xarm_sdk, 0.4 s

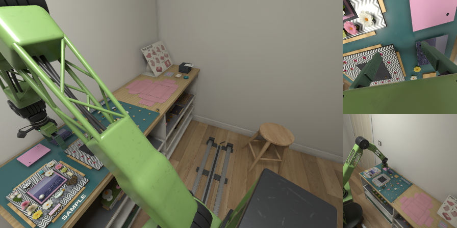R 774 162 76, 1 0 -100, 96 29 1, 104. Base. Camera -2 131 671, 52 -58 -63, -74 -67 0
arm.set_servo_cartesian([773.8, 161.9, 76.3, 179.6, 0.2, 106.8])
arm.set_gripper_position(850)
base.move(0.0, 0.0, 0.0)

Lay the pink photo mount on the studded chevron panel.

arm.set_servo_cartesian([833.3, 252.2, 74.0, 182.8, -0.1, 107.2])
base.move(0.0, 0.1, 0.0)
